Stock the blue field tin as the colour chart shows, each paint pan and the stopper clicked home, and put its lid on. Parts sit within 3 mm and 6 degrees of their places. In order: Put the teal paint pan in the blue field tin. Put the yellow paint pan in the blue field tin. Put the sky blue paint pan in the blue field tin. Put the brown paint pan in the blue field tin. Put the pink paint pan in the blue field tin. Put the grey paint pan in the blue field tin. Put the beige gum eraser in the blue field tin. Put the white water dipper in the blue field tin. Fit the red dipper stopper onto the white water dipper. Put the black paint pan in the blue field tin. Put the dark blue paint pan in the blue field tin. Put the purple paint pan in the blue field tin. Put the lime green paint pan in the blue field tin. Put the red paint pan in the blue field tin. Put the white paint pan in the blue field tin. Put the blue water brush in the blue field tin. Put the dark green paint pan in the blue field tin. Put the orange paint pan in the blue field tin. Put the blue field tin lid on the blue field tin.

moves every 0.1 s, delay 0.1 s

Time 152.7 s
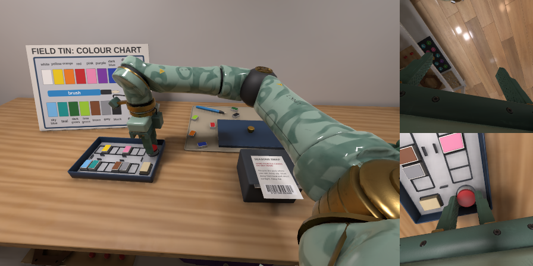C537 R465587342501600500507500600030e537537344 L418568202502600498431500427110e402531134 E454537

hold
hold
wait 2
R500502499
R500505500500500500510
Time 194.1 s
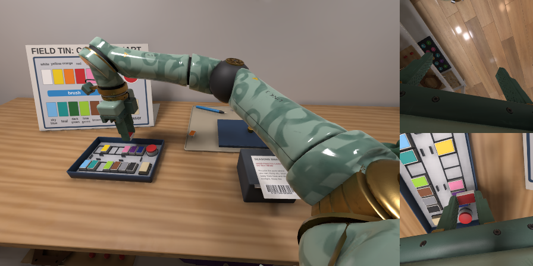C537 R443580346501600500506500600029e515533337 L418568202502600498431500427110e402531134 E454537

R482508492
R493505497500501501500
hold
hold
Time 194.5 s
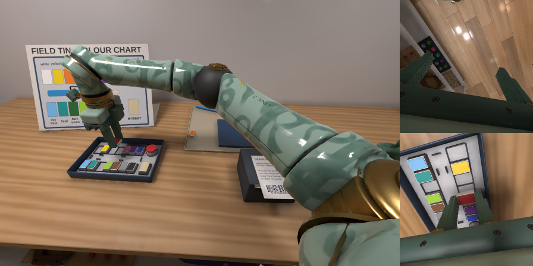C537 R438583344501600500507499600029e510534335 L418568202502600499431500427110e402531134 E454537

hold
R500508500500500499500
R499515501
R499515501
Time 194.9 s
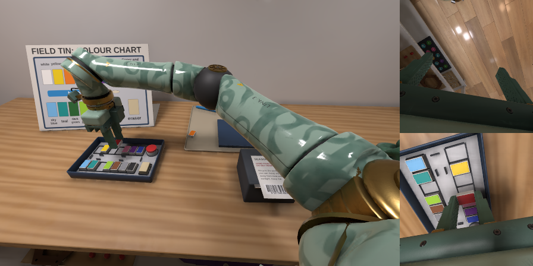C537 R438586344502600500507499600029e509536335 L418568202502600499431500427110e402531134 E454537

R501510500500499500500
R502506499
R502504499
R501506500
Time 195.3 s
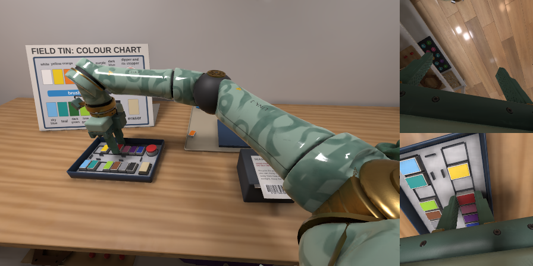C537 R438590344502600500506499600029e510538335 L418568202502600499431500427110e402531134 E454537

R500508500
R500508500
hold
R500502500
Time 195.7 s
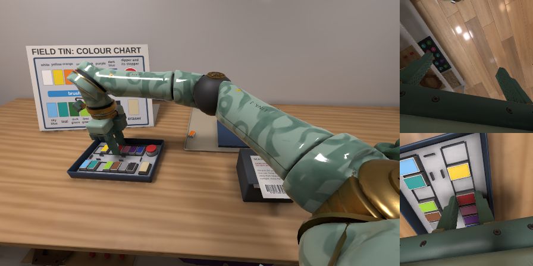C537 R438591344501600501506499600029e509539336 L418568202502600499431500427110e401531135 E454537

R500496500
R500494500
hold
hold
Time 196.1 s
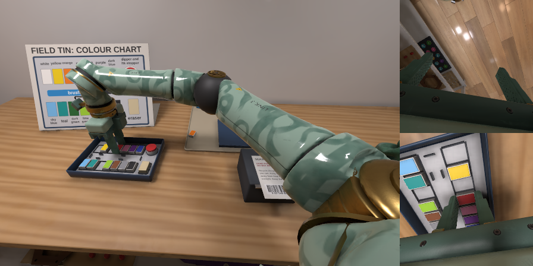C537 R438589344501600501506499600029e510538335 L418568202502600499431500427110e402531134 E454537

hold
hold
R501500499
R501502499499500500510
R501501500499500500504
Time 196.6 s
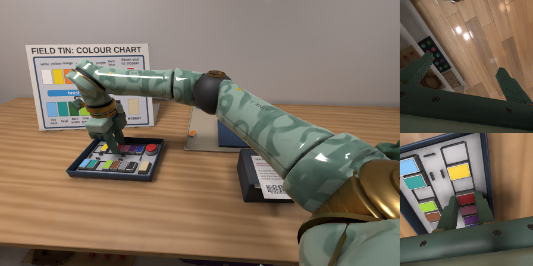C537 R438590344501600501506499600039e510538335 L418568202502600499431500427110e402531134 E454537

R501499500
R501492499
R502484499500500500504
R507483501
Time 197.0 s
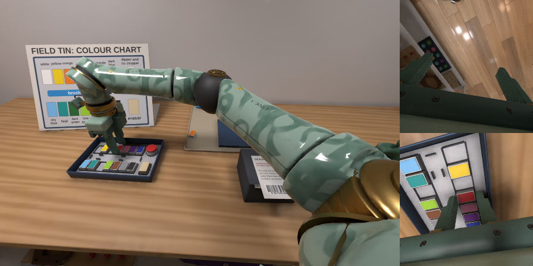C537 R439587344501600500506500600037e510536335 L418568202502600499431500427110e402531134 E454537

R514486504
R527491508
R539492512
R548494515
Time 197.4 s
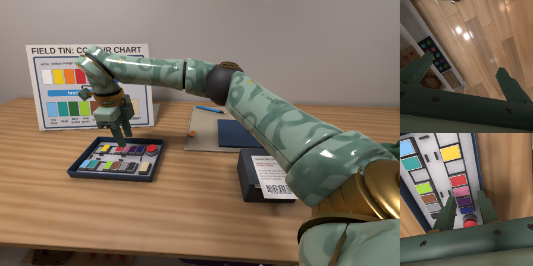C537 R449582347501600500506500600037e521534340 L418568202502600499431500427110e402531134 E454537

R551495516e548503514
R552496516501501499500e549503510
R553497515
R553498515
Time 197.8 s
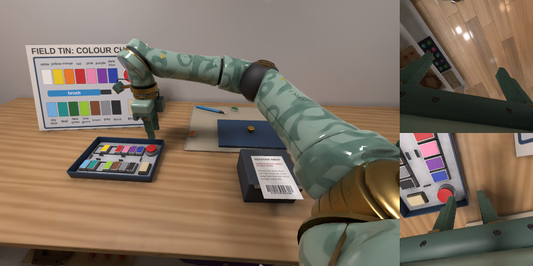C537 R471581354501600501507499600037e542535345 L417568202502600499431500428110e402531134 E454537

R553499516
R553499517
R553498516
R553499515
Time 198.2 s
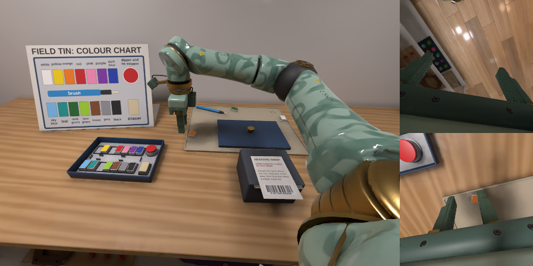C537 R493580361501600501507499600037e563535344 L417568202502600499431500427110e402531134 E454537

R553499516
R552499517500500500500
R552500516
R552500516
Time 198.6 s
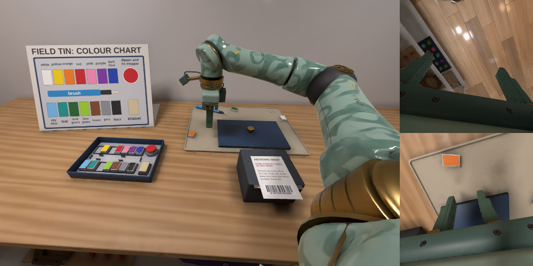C537 R516580368501600500507500600037e581537338 L417568202502600499431500427110e402531134 E454537

R552500516
R552501516
R552501516
R552500516
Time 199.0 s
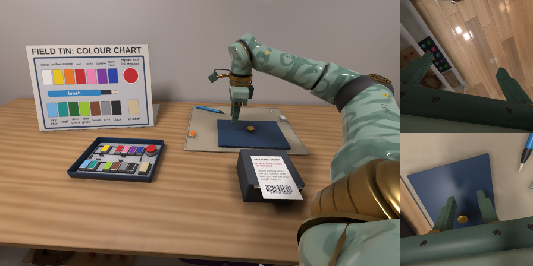C537 R538581375501600500507500600037e594539331 L417568202502600499431500427110e402531134 E454537

R552500516
R552501516501501499500
R552502516
R552502516
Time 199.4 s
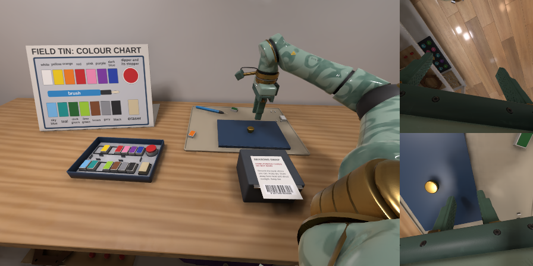C537 R560581382501600500508500600037e602541324 L417568202502600499431500427110e402531134 E454537

R552503516
R550503516e507504494
R545504514e504503497
R534505511e502502499
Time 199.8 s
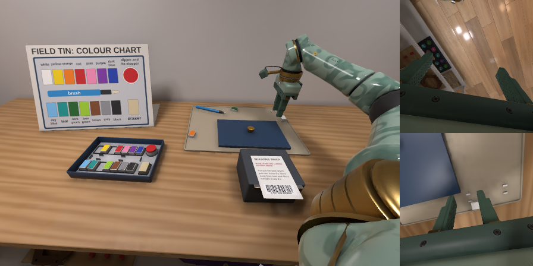C537 R582583388501600500508500600037e605542321 L418568202502600499431500427110e402531134 E454538

R523504507e500500500
R512503504e501501500
hold
hold
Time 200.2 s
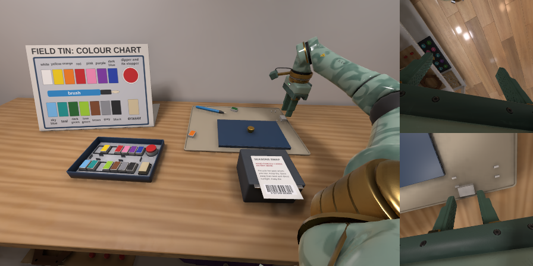C537 R588584391501600500508500600037e605543321 L418568202502600499431500427110e402531134 E454537

hold
R499502500500500500500
R499506500
R499509500
R499510500
